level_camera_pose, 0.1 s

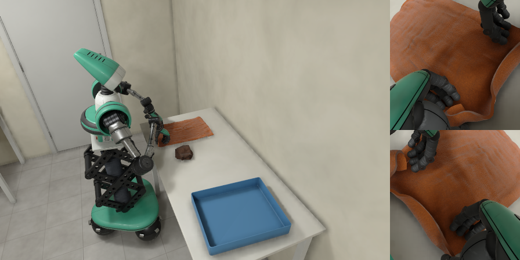R -277 1091 1442, -29 95 -11, 68 28 68, 38, tips 15 20 124, 21 73 125, 5 72 125, -12 71 122, -28 73 109. L -331 1092 1597, -28 95 -11, -96 -28 2, 38, tips 15 -20 124, 21 -74 125, 4 -73 124, -13 -72 121, -28 -72 109. Base. Camera 1123, -2 57 82, 100 3 0
R431773610471595489568528568038t500500500i500500500m500500500r500500500l500500500 L417773649472595489404472502038t500500500i500500500m500500500r500500500l500500500 B500500500

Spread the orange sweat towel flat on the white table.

R431773610471595489568528568036t500501500i500499500m500501500r500501500l500501500 L417773649472595489404472502037t500499500i500502500m500501500r500499500l500498500
